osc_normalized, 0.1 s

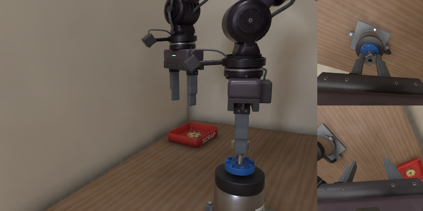R 449 -356 219, 0 0 -100, 39 -92 0, 66. L 379 -143 177, 0 0 -100, -33 -94 1, 28. Base. Camera 552 300 358, -6 -97 -23, -100 7 -3

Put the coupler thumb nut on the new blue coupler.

[0.000, 0.000, 0.000, 0.000, 0.000, 0.000, -0.20, 0.001, 0.002, -0.017, 0.000, 0.000, 0.000, 0.99, 0.000, 0.000, 0.000]
